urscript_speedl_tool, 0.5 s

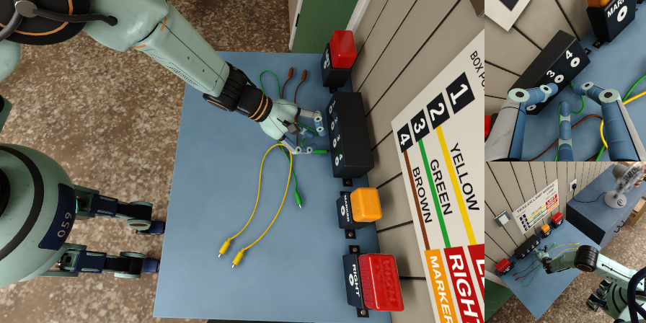R 177 566 303, 84 52 -17, -54 81 -23, 27, tips 0 -22 146, 19 11 146, -18 10 146. Base. Camera 628, 0 92 39, 100 0 0

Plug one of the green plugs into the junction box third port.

speedl(in_tool([0.008, 0.050, -0.025, -0.04, -0.35, 0.36]), a=5)
rq_move(208)
set_thumb([0.000, -0.002, 0.001])
set_index([0.003, 0.001, 0.001])
set_middle([-0.002, 0.002, 0.001])
set_base([0.000, 0.000, 0.000])
